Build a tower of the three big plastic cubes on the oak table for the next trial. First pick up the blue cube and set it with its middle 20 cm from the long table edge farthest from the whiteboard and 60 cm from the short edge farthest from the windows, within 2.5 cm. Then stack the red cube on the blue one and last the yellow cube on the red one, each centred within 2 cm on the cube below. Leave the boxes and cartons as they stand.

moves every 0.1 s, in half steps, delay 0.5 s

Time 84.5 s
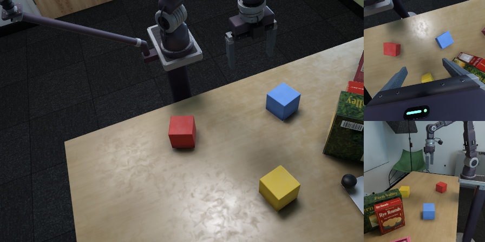C551 R528670445500600500595500533110e488584489

hold
R505508503
R515520508
R531542516504496501500
R548564524505490503500
R557580530507486504500
R560586533509484504500
R560588533511482505500
R560588531511482505500
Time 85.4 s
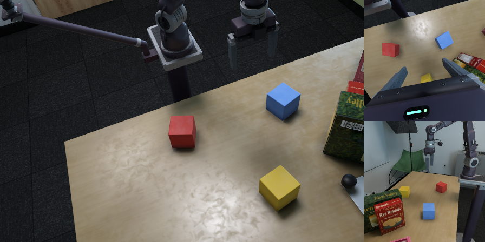C551 R531675447500600501594500534110e491585488

R560588533510482502500
R558590533510482502500
R556588532510484502500
R554590532510486502500
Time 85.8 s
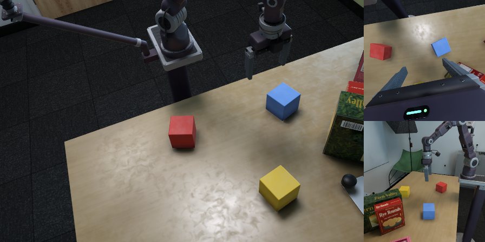C551 R543693453494600507590502544110e506593482

R547586528506488501500
R536576521
R523558516500498498500
R512538509
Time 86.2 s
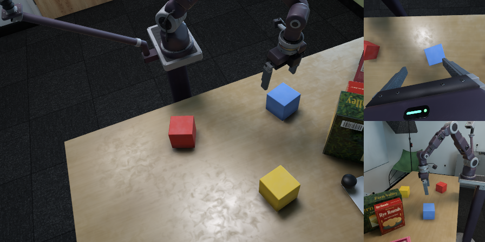C551 R556712460489598514583501555110e522607476

R505520503
hold
hold
R500502500
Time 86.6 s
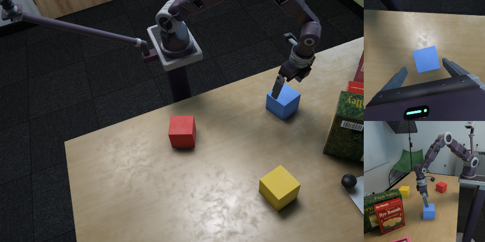C551 R563728466487598516580501560110e532620475

R500516502
R497530505
R494548509
R491562510
R492562508
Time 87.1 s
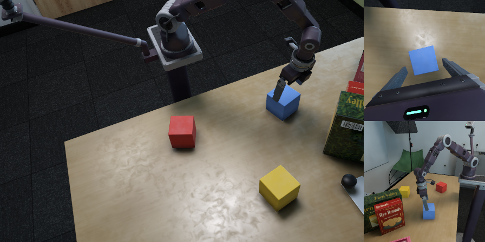C551 R564731466487598516580500560110e533621475

R494556509
R494542507
R497526505
hold
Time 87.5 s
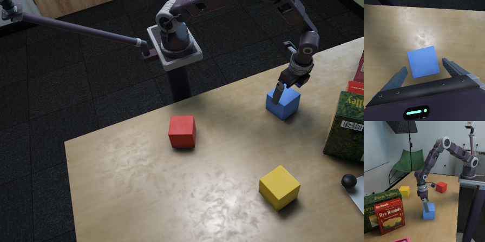C551 R563739467487598516580500560110e537627475

R500502500
hold
hold
R500500500500500500460
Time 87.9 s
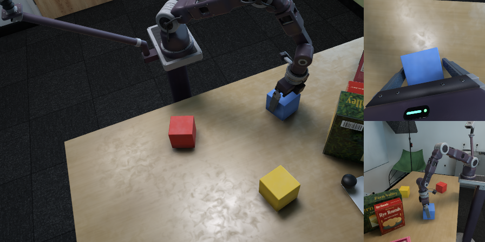C551 R562750469487598516580500560110e539633475

R500500500500500500460
R500500500500500500460
hold
R500500500500500500460
R500500500500500500490
R498498500500500500490
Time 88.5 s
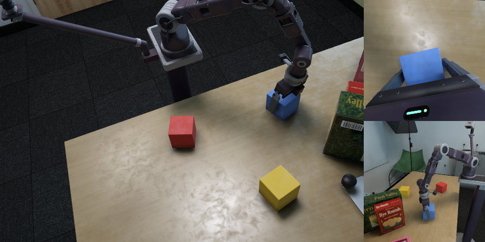C551 R562751469488598516580500560110e539633475

R496484499500500500490
R490468498
R461460491500502500500
R428458483502506500500
R409466478501512502500
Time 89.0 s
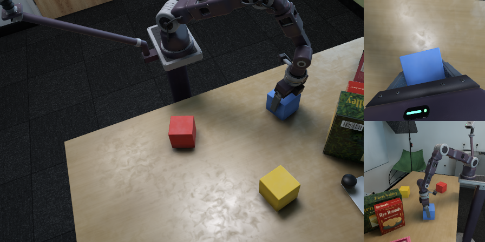C551 R562751469488598516580500560087e539633475

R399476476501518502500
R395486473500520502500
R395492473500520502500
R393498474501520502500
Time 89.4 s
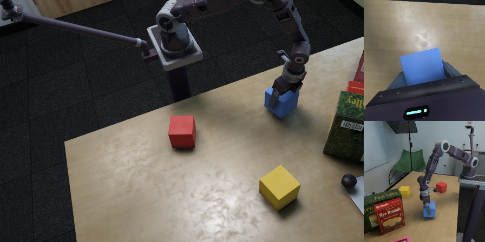C551 R556744468489598516581500559087e534624473

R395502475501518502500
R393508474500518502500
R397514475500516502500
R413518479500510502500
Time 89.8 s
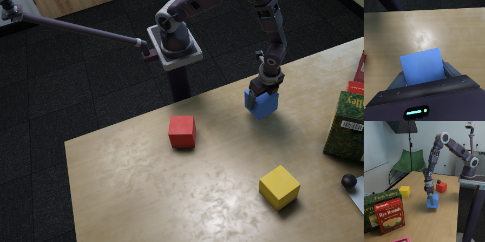C551 R534739462491598518588499548087e524615466

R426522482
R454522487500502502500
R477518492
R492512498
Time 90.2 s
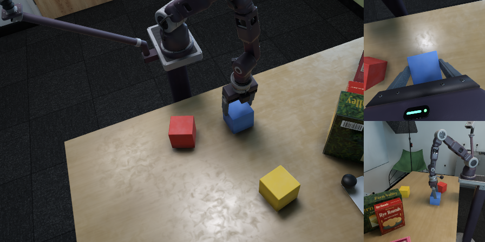C551 R512740457494598519594499535087e512614454

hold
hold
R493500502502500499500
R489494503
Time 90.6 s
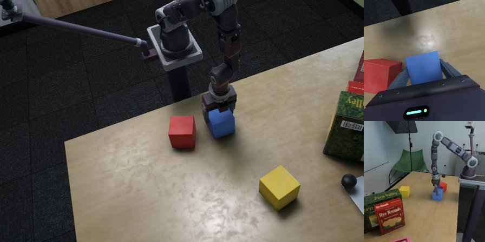C551 R499744453493598520595500532087e507617447

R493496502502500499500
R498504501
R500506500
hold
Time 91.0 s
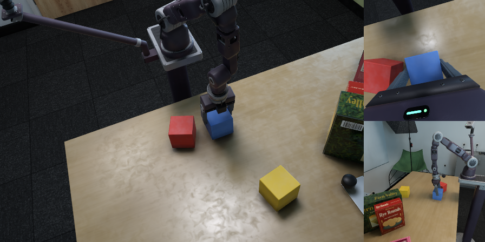C551 R498744453494598519595500532087e506617447

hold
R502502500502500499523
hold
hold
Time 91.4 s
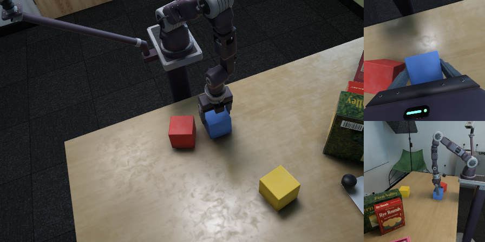C551 R497744454495598520595499532087e505617446

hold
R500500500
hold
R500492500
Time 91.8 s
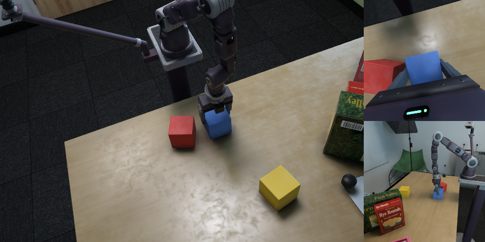C551 R497744454494598520595499532087e505617446

R500478500
R497454497
R491430496
R474428488500506502500
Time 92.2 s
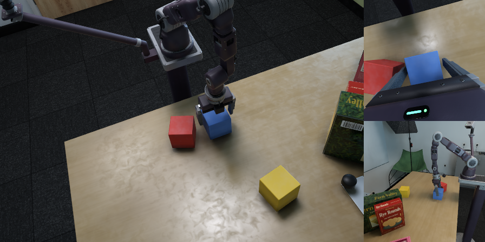C551 R497744454495598521595498532110e505617446

R448444475500518502500
R432464467501528502500
R426478464501532502500
R425490463500534502500
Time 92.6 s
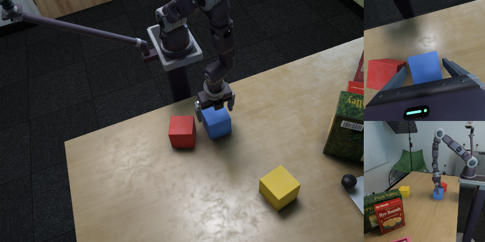C551 R496735453495598521595498532110e500608451

R425498463500534502500
R428510466500530502500
R437522472500520502500
R453526482
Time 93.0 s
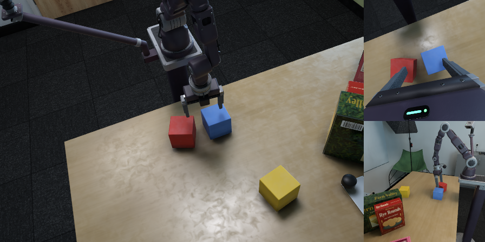C551 R483726447498598521599499515110e486601452

R473524491
R490516500498500501500
R498508501
R500502500
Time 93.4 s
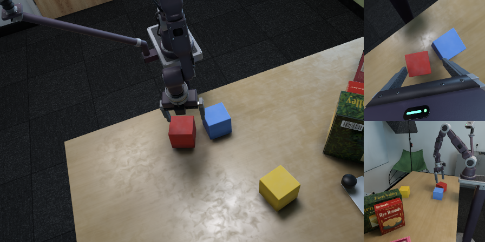C551 R468728440502598521600499493110e474604446

hold
hold
R501514502
R501530506
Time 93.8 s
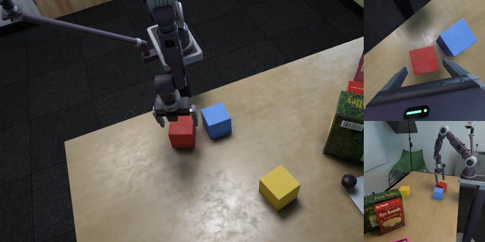C551 R465731439502598521600499493110e472607443

R502548511
R501558513
R501562515
R501554513
R502538509
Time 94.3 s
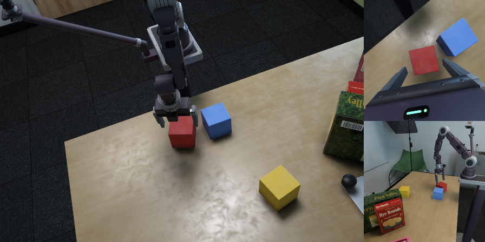C551 R465734439502598521600500493110e473610441

R501524504
hold
R500502500
R500500500
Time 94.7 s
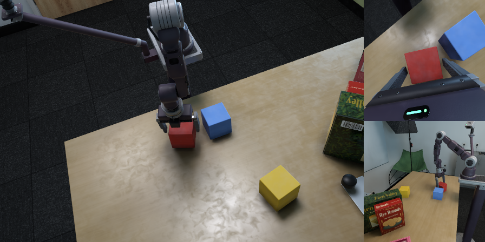C551 R465746442502598521600500493110e473621433

hold
R500500500500500500460
R500500500500500500460
R500500500500500500460
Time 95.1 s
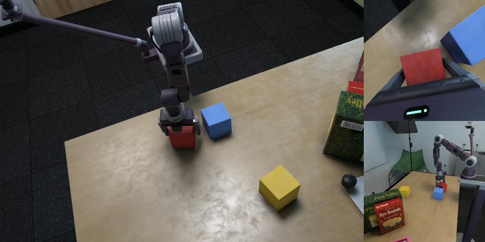C551 R465750443502598521600500493110e473624431

R500500500500500500460
R500500500500500500490
R500500500500500500490
R500498500500500500490
R500486500
R500468500
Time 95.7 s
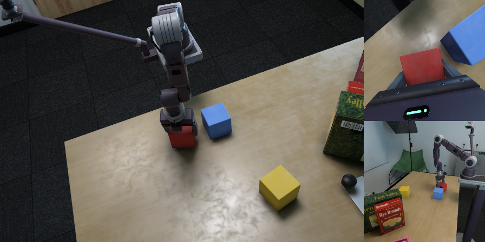C551 R465750443502598521600500493087e473624431

R502442500500496500500
R506418501502492500500
R512408503502484500500
R519406507502478500500
R530408511500476500500
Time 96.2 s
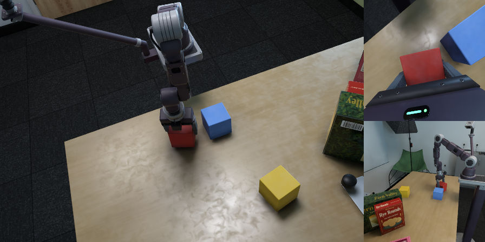C551 R465747443502598520600500493087e473620433

R544416515500476500500
R559432518502474500500
R573450522502474500500
R583476524502476499500
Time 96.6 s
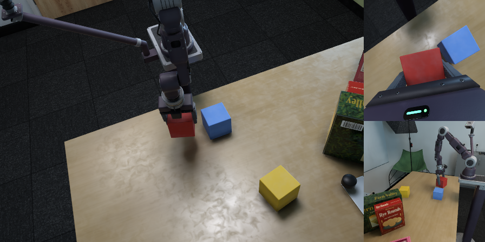C551 R468728443499598520600500503087e476603447

R588500525502480499500
R577522523500488498500
R558534516500494498500
R535532510
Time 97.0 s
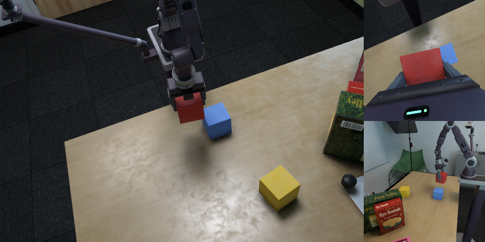C551 R479713447495598520598501522087e483592463

R516524504
R506512501
R502504500
hold
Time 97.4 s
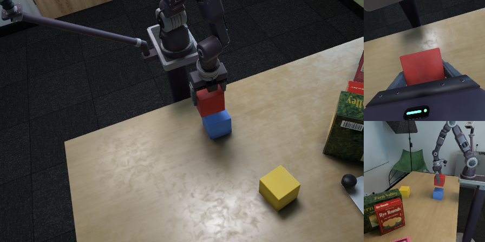C551 R495716452492598520595501532087e493595464

hold
R500514500
R500530500
R500534500
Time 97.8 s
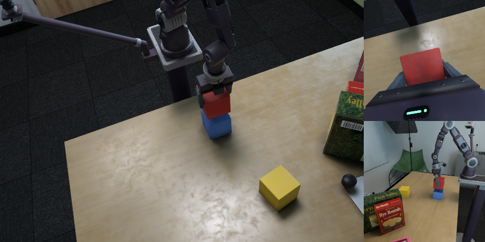C551 R497720452493598520595500532087e495597462

R500530500
R500522500
R500514500
R500508498
hold
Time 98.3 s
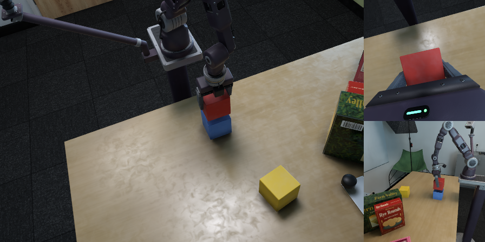C551 R497724453493598520595500532087e498600458

R500500500
hold
R500500500500500500523
hold
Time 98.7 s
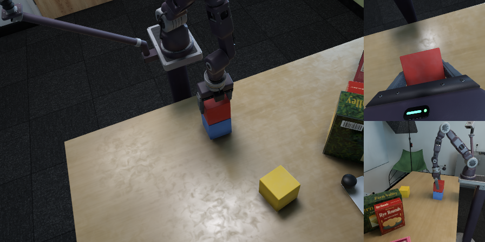C551 R497728453493598520595500532087e499603456

hold
hold
hold
hold
R500498500
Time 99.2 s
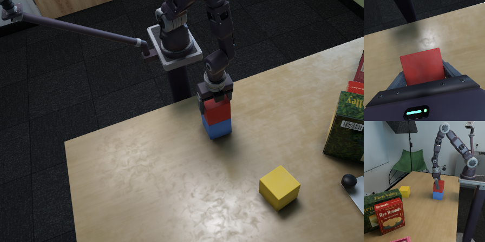C551 R497728452494598520595500532087e499603456

R500486500
R500466500
R503438497
R507420487
R522428462498498500500
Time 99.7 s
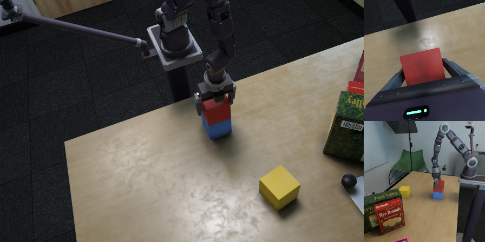C551 R497728452493598520595500532110e499603456

R538446435494494499500
R550472420493492496500e500508484
R555490410491492496500
R556504406487490495500
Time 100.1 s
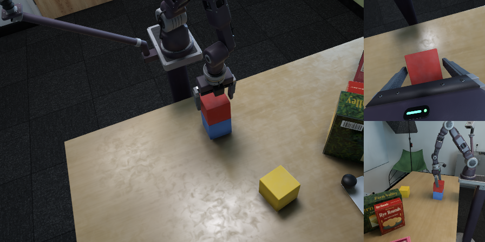C551 R498716451494598519595500532110e493595464

R557514407485490492500
R557520407485490492500
R556524406485490492500
R555528410485490492500
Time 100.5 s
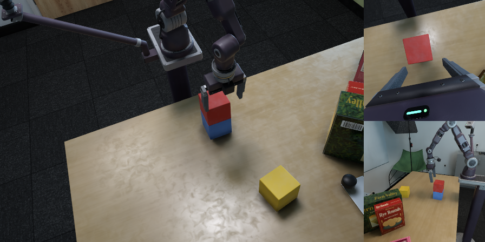C551 R507709435495599514593500537110e493596463

R555532408485490492500
R557534409485490492500
R555538410485490492500
R552542414487490495500
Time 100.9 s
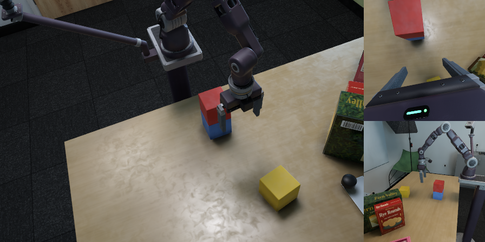C551 R519712416498600505590499544110e498604454

R551546418489492495500
R544546428
R534542444495498497500
R521534464
